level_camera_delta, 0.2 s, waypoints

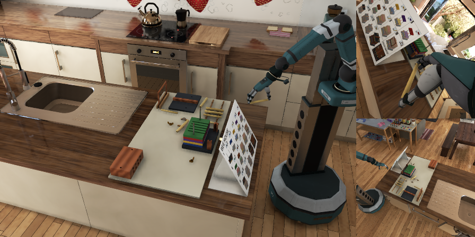R 443 1029 1566, 0 100 1, -97 0 -23, 96, tips 15 -15 122, 21 111 121, 4 102 126. Base. Camera 1227, -1 59 81, 100 2 0

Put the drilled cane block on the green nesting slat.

R499500500500500500496t500506502i500491503m500500500 B563497440
